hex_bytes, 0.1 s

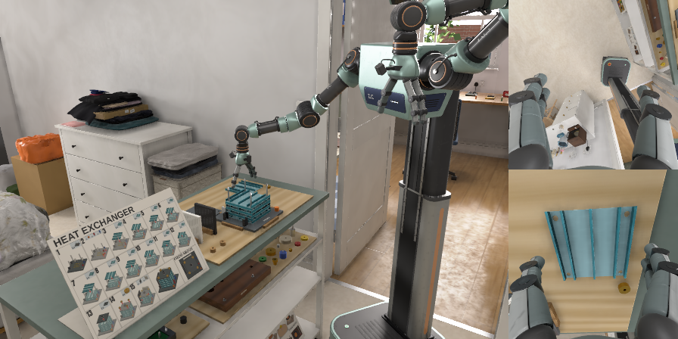R -71 705 1831, 0 100 0, 59 0 81, 126, tips 0 -81 142, 12 80 143, -12 80 144. L 370 224 1037, 0 100 0, -35 0 94, 126, tips 0 75 145, 12 -74 147, -12 -74 147. Base. Camera 759, -1 33 94, 100 3 0

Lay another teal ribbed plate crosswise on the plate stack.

8027FC81D800800800000800800800800800800800800800800800800800800800000800800800800800800800800800800800800
